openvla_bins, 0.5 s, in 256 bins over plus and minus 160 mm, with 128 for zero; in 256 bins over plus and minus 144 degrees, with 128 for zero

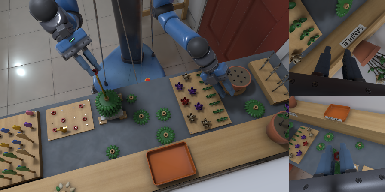R -159 -83 662, 58 76 29, -70 65 -30, 17. L 330 -14 830, 60 74 31, 64 -22 -74, 28. Base. Camera 883, -2 -44 -90

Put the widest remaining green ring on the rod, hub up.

128 128 128 128 128 128 0 200 137 133 159 148 128 75 128 128 128
